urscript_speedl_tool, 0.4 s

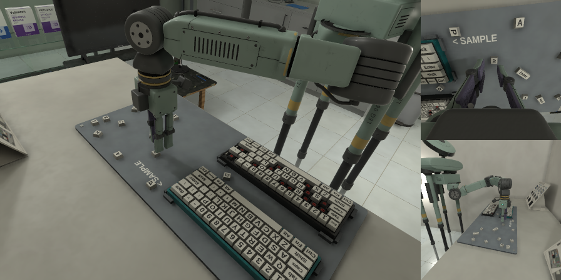R -90 379 465, 1 100 1, -65 0 76, 26. Camera 440, 5 62 78, 100 -8 0

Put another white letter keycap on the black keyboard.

speedl(in_tool([0.012, 0.016, 0.000, 0.01, 0.00, 0.02]), a=5)
rq_move(200)
